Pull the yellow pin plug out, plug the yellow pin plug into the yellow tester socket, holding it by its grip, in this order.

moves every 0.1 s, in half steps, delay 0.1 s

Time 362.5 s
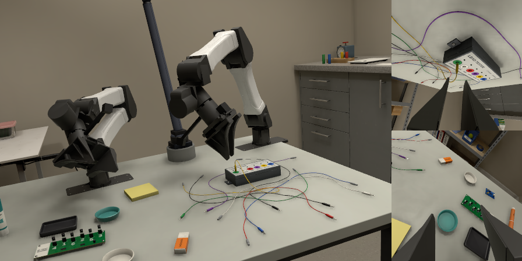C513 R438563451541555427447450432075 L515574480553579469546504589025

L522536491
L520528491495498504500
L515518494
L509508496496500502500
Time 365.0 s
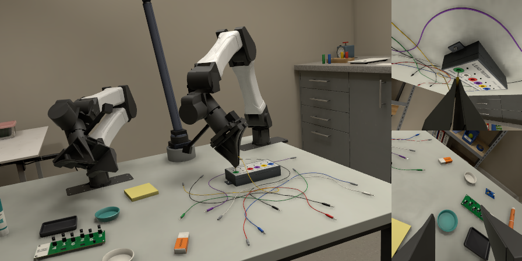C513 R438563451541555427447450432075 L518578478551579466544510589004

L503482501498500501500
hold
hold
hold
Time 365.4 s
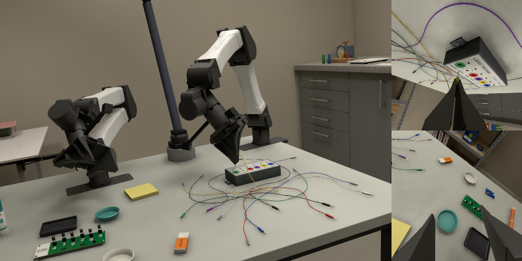C513 R438563451541555427447450432075 L518577478551579466544510589004

L512488503500498500500
L523490508500496500500
L538490512500492500500
L554492519500490500500
L565494525498486501500
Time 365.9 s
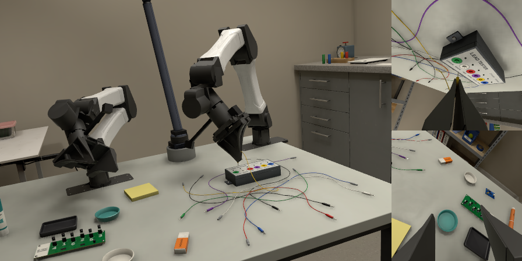C513 R438563451541555427447450432075 L522576479552579468541510591004

L572498530498484501500
L572500530496484502500
L566504526496484502500
L552506521496488502500
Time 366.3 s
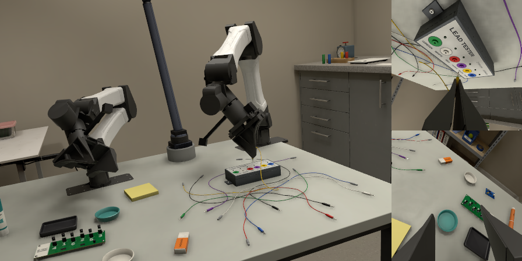C513 R438563451541555427447450432075 L532576483554579472534510593004

L539506516
L524504510498496501500
L513502505
L505500502
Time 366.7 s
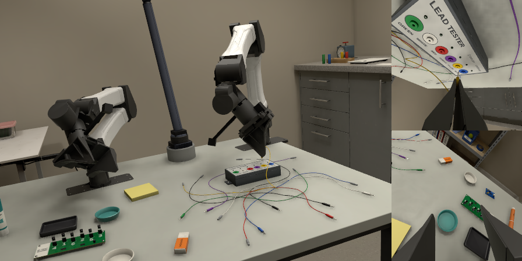C513 R438563451541555427447450432075 L539577486556579474529511595004

hold
hold
L503500497
L506502493498498501500
L505504491
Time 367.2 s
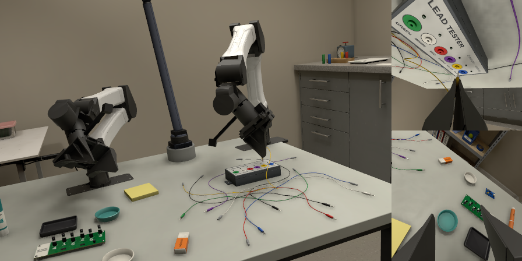C513 R438563451541555427447450432075 L539578486556579474528511595004

L505508491498498501500
L503512492500498500500
L504518494504498498500
L503520497
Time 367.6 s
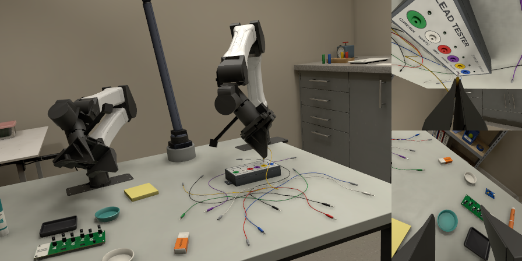C513 R438563451541555427447450432075 L540578485556579474527512595004

L501516497504500498500
L500510496502500499500
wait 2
L500498496498500501500
L500488496496500502500
L496484495494500502500
L493482494493502503500
L493486494
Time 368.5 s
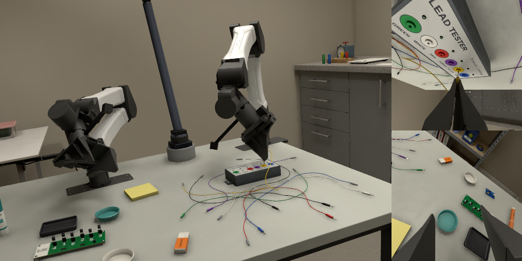C513 R438563451541555427447450432075 L540579485556579476528510596004

L495494493496502502500
L497500497
L497504499500502500500
L497508499502502499500
L498510501
L498512501504500498500
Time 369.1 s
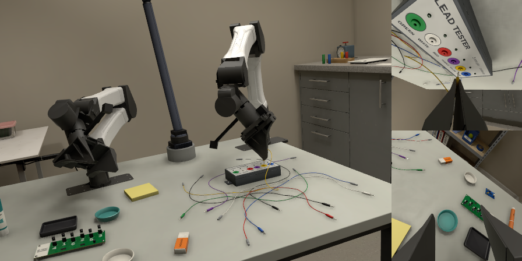C513 R438563451541555427447450432075 L540579484556579474528512595004

L499514503506500498500
hold
L498508501
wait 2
L497500499500500500500
L499494498498500501500
L498492501
L497490503498502501500
hold
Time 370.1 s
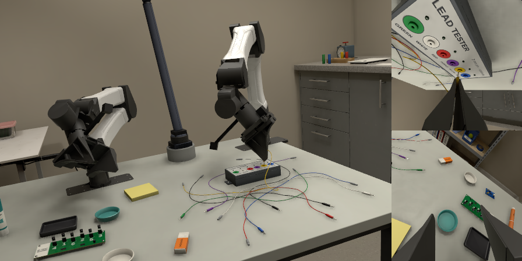C513 R438563451541555427447450432075 L540580485556579475528511595004

L499490503
L499492503500502500500
hold
hold
L497496503502502499500
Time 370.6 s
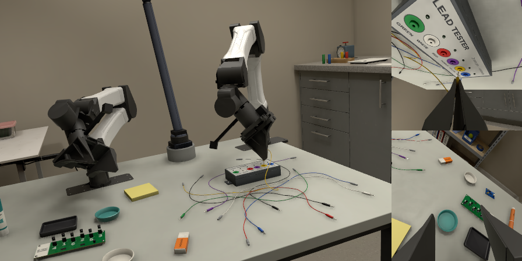C513 R438563451541555427447450432075 L540579485556579475528511595004

L498500505504502498500
L498504505
L498506505504502498500
L500508504
L500510504506500498500
L500512504
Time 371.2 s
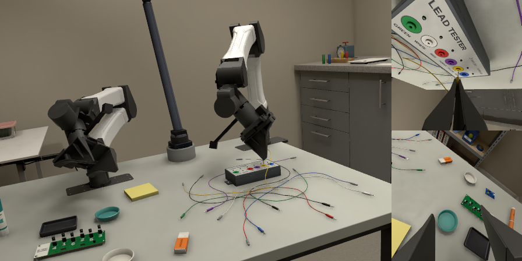C513 R438563451541555427447450432075 L539579485556579475529510595004

L500514504506500498500
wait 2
L502510499
L505512496502498499500
L504512494
L501512493500498500500
L501512491
L500510489498498501500
L499510487
hold
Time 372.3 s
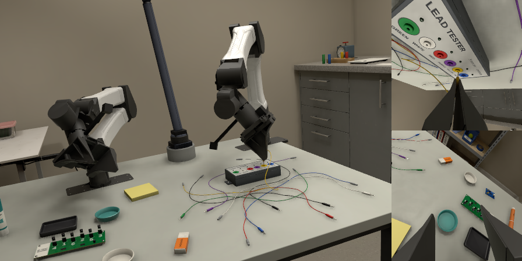C513 R438563451541555427447450432075 L540580485557579476528509595004

L496510486496498502500
hold
L497510488
hold
hold
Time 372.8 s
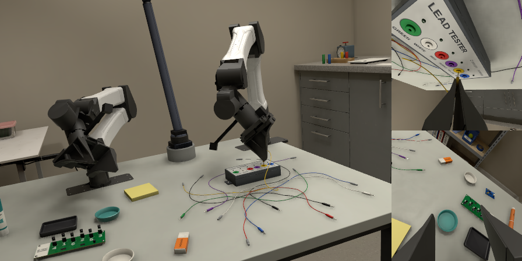C513 R438563451541555427447450432075 L540580485557579476528509595004

hold
L500508496499498503500
L502512504501498502500
L501520508503498503500
L500530511507498501500
L499534513508498503500
L499538513510498502500
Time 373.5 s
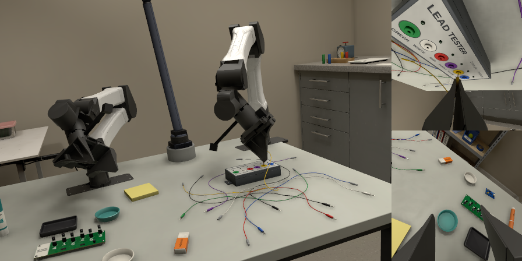C513 R438563451541555427447450432075 L540581485556579476528509596004

L496540517510500504500
L494542518512500503500
L493546520515500505500
L492548523
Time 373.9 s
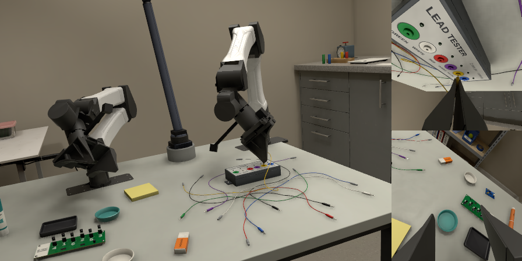C513 R438563451541555427447450432075 L539582485556579476528509595004

L491552525518500506500
hold
L493534520513500505500
L496520510508500503500
L499506503503500501500
L500492496497500499500
L502488495
L504490494497500499500
L501496497
L500502500500500500500
L503504501
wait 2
L500502500500500500531
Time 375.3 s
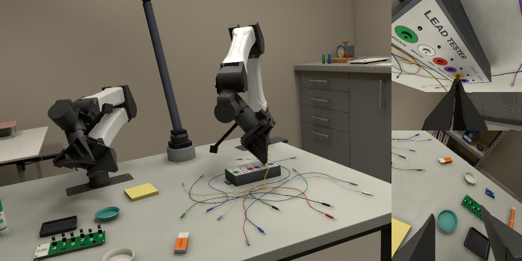C513 R438563451541555427447450432075 L540582485556579476528509595004

L500500500
L493486499498500501500
L487470499
L478448500496500502500
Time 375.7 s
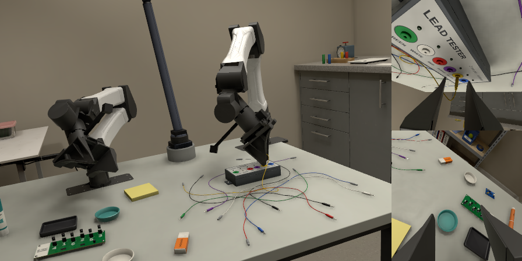C513 R438563451541555427447450432075 L539582485557579476529508595035

L471426504
L465406510
L467396514497500503500
L472410512
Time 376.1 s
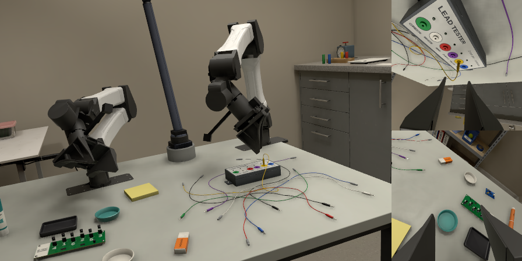C513 R438563451541555427447450432075 L535571487556579476529509595035

L482436508499500503500
L489464505
L493480503
L494488501499500503500
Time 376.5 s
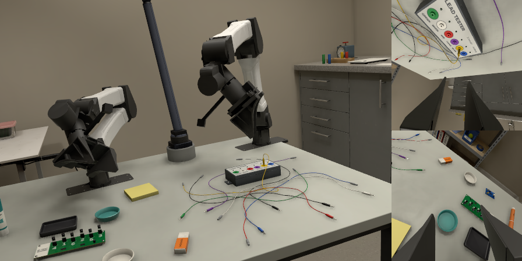C513 R438563451541555427447450432075 L533562488556579476529508595035

hold
hold
hold
hold
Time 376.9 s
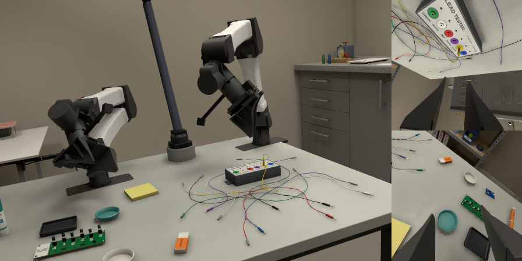C513 R438563451541555427447450432075 L533561488556579476529508595035

hold
hold
hold
hold
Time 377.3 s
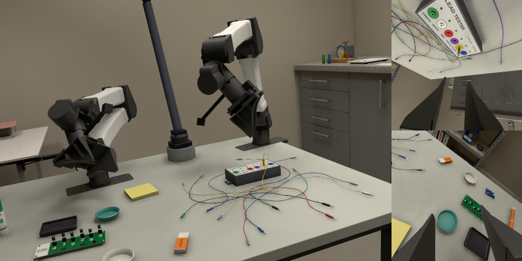C513 R438563451541555427447450432075 L533561488556579476529508595035

hold
hold
hold
hold
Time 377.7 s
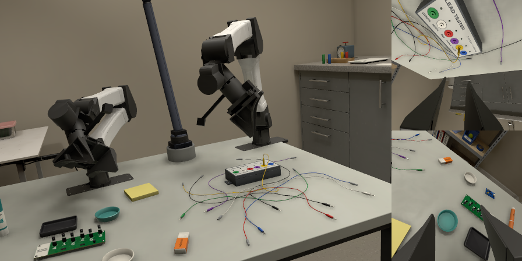C513 R438563451541555427447450432075 L533561488556579476529508595035

done
